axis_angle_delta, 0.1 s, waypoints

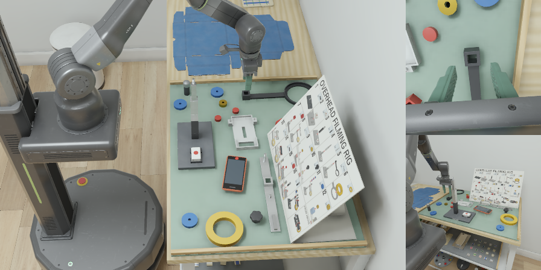R 617 174 87, 0 0 -100, -3 100 0, 48. Base. Camera 411 -1125 1285, 2 66 -75, 100 -4 -1

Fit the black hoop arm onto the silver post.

position: 0.1 -0.2 -3.6
base: 0.0 0.0 0.0
